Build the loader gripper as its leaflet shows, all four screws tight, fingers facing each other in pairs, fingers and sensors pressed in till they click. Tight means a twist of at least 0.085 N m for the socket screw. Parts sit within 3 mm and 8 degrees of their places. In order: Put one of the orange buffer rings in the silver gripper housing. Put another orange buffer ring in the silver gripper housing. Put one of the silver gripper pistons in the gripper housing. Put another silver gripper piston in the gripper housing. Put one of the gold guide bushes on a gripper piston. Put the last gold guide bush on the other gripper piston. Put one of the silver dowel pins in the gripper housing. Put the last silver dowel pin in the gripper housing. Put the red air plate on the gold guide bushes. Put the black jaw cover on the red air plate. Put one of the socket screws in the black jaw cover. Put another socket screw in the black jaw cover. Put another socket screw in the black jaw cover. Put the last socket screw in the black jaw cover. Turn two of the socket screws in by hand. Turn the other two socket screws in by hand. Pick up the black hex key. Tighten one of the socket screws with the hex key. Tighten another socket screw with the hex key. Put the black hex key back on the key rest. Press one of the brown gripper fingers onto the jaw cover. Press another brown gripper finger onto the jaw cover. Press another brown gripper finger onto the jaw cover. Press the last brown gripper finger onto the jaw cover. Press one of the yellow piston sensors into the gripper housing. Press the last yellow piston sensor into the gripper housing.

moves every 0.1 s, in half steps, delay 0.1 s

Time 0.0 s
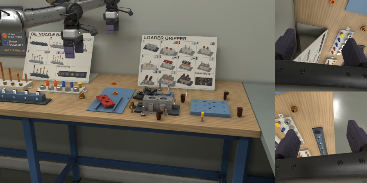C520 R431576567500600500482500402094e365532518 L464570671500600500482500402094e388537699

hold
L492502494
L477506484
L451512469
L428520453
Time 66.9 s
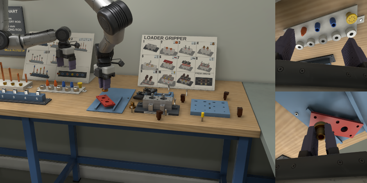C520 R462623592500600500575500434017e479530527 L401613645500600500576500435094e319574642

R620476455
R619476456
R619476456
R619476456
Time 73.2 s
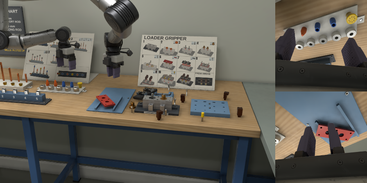C520 R468613606500600500575500434028e484531534 L401613645500600500576500435094e319574642

R500500500 B502498492
B503494483
B505490474
B508486465
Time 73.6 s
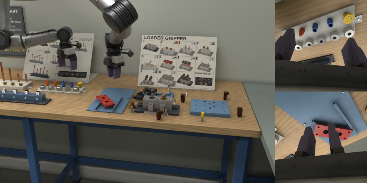C520 R470613602500600500573500432028e483531531 L404613644500600500574500432094e322574643

B511483457
B513481449
B516479442
B519476436
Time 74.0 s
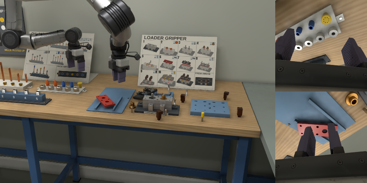C520 R477613586500600500563500422028e480531515 L417613637500600500564500423094e335574647

B521475431
B524475427
B527475424
B530475422
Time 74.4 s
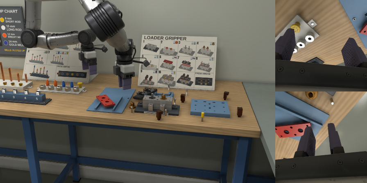C520 R485613562500600500544500410028e473531492 L437613624500600500545500411094e358574652

B532477421
B533479420
B533481422
B533484424
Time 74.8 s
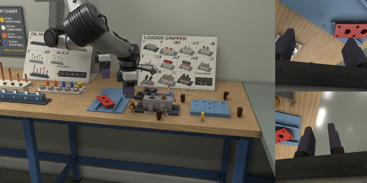C520 R489613537500600500521500402028e460531472 L458613609500600500522500403094e388574655

B532487427
B531490431
B528492437
B525494443
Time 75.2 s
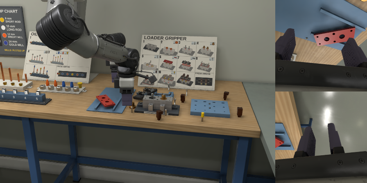C520 R488613518500600500499500400028e445531461 L474613596500600500500500400094e416574655

B522496450
B519498458
B515499467
B510499475
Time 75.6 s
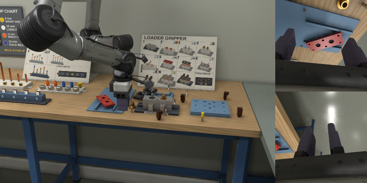C520 R485613508500600500485500401028e433531457 L482613587500600500486500401094e435574654

B506499484
hold
hold
hold
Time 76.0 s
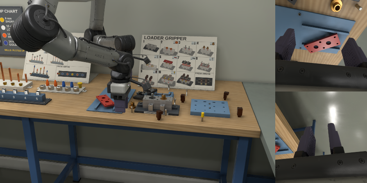C520 R483613505500600500481500402028e429531456 L484613584500600500482500402094e441574653

hold
hold
hold
hold
L507508488500500500460
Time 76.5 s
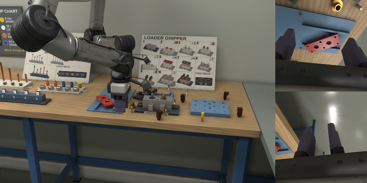C520 R483613505500600500481500402028e429531456 L484613584500600500482500402094e440574653

L514520473500500500460
L522534459500502500460
L526544454
L518542468
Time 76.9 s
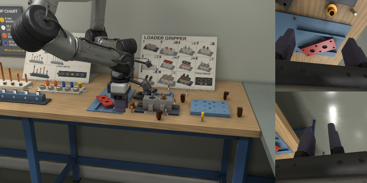C520 R483613505500600500481500402028e429531456 L487618579500600500482500402094e444575648

L507532488500500500460
L501518498500500500461
hold
hold
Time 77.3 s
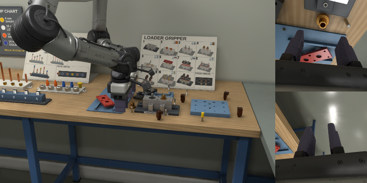C520 R483613506500600500481500402028e429531456 L489625575500600501481501402059e447575644

L500500500
hold
hold
hold
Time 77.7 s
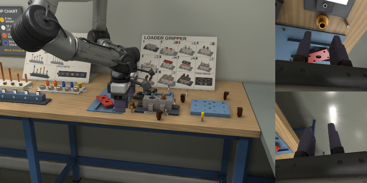C520 R483613505500600500481500402028e429531456 L489625574500600501481500402038e447575644

L507514498
L514530496
L515544497498502499500
L508552499
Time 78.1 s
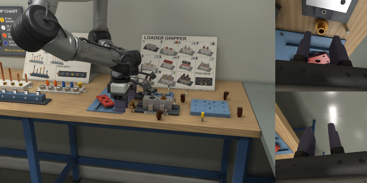C520 R483613505500600500481500402028e429531456 L491630574500600500481500402038e448575643

L503544500
L501526498
L501512498
hold
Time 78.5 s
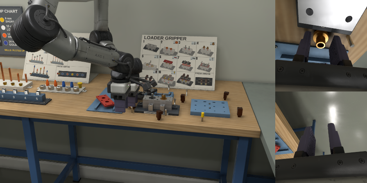C520 R483613505500600500481500402028e429531456 L492638574500600500480500402038e450575642

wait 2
L499500502500500500462
hold
L500500500
hold
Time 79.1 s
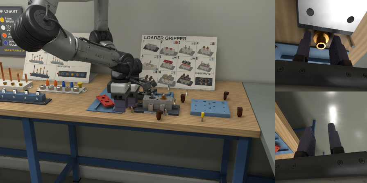C520 R483613505500600500481500402028e429531456 L492638574500600500480500402038e450575642

hold
hold
hold
hold
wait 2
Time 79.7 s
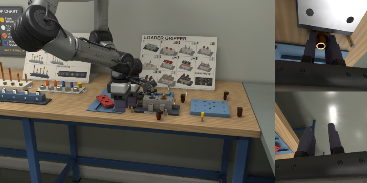C520 R483613505500600500481500402028e429531456 L492638574500600500480500402017e450575642

hold
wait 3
L500486500
L503468500
L514444498
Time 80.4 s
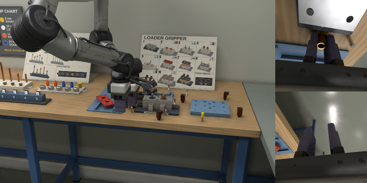C520 R483613505500600500481500402028e429531456 L492637574500600500480500402017e450575642

L532424495e520500498
L560418492
L581426488
L585446486
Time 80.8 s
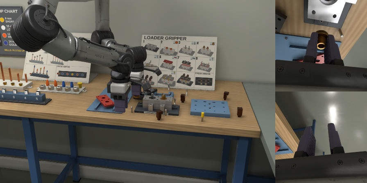C520 R483613505500600500481500402028e429531456 L499622573501600500480500402017e454575641

L573472489
L545498495500498500500
L518512496
L504514498
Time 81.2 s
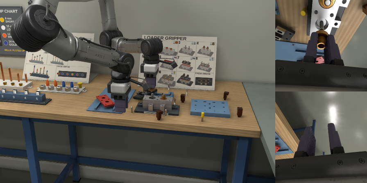C520 R484613505500600500481500402028e429531456 L514615570500600500481500402017e465573635

L500508500
hold
hold
hold
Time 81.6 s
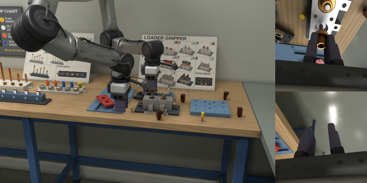C520 R483613505500600500481500402028e429531456 L515617570500600500481500402017e465573635

L500502500
L501506498
L501508498
L500506500
L500508500
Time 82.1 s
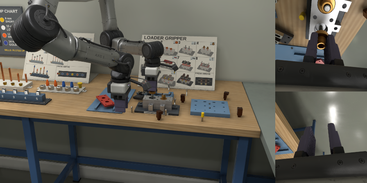C520 R483613505500600500481500402028e429531456 L515618570500600500481500402017e465573635

L500510500
L500510500
L500510500
L500512500
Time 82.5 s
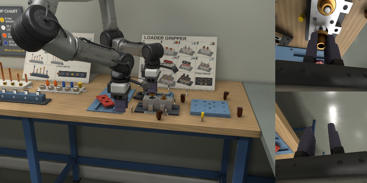C520 R483613505500600500481500402028e429531456 L515620570500600500481500402017e465573635

L500512500
L500510500
L500510500
L500510500
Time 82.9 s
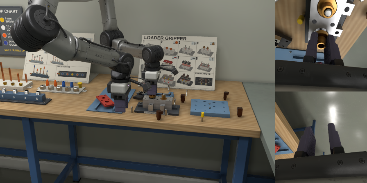C520 R483613505500600500481500402028e429531456 L515623570500600500481500402017e465573635

L500510500
L500510500
L500514500
L498500499500500500500
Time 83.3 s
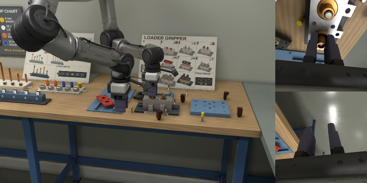C520 R484613506500600500481500402028e429531456 L515624570500600500481500402017e465573635

L497496500
hold
hold
hold
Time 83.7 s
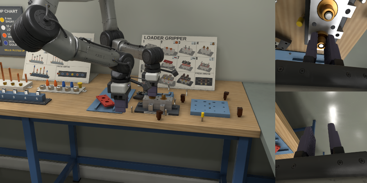C520 R484613505500600500481500402028e429531456 L515624570500600500481500402017e465573635

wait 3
L494500501502500501500
L494504501
L494508501
L494510501
L494510501
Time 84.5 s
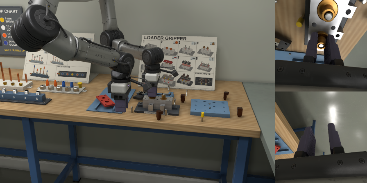C520 R484613505500600500481500402028e429531456 L515625570501600500481500402017e465573635

hold
hold
L497500500500500500500
hold
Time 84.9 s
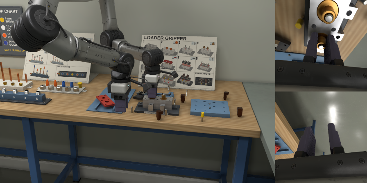C520 R484613505500600500481500402028e429531456 L515626570501600500481500402017e465573635

hold
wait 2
L500500500500500500500
hold
hold
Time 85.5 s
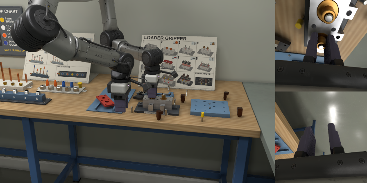C520 R483613505500600500481500402028e429531456 L515626570501600500481500402017e465573635

hold
L500500500500500500511
hold
hold
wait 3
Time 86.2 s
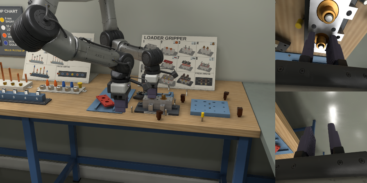C520 R483613505500600500481500402028e429531456 L515626570501600500481500402028e465573635

R501500506 L497494500
R502502520500496500500 L497482500500500503500
R506504541500490500500 L486468504500504503534
R511506573500478500500 L458458515502516501500
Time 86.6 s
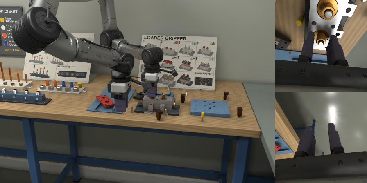C520 R484614508500600500483500401028e430532457 L515623570500600500481500402032e465573635

R513508600500466500500 L424460529502528501500
R515512619500456500500 L396474538500544500500
R519512627500448500500 L381488544500556500500
R521514629500446500500 L374496546502562501500
